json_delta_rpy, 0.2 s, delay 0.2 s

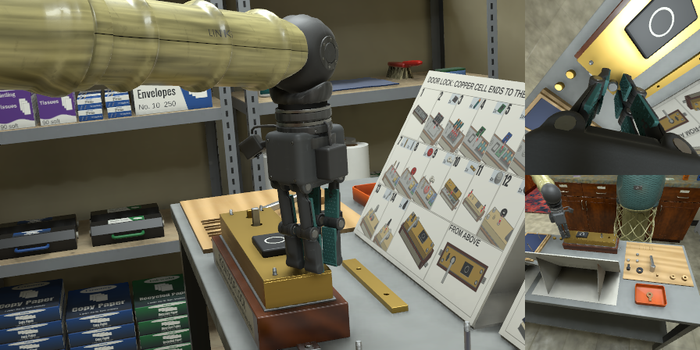R 662 -379 103, 0 0 -100, 81 58 0, 19. Camera 509 -1206 381, 12 97 -21, 99 -14 -8

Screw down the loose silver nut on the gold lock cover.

{"arm": {"position": {"x": 0.5, "y": 0.0, "z": -0.2}, "rotation": {"roll": 0.0, "pitch": 0.0, "yaw": 21.8}}}
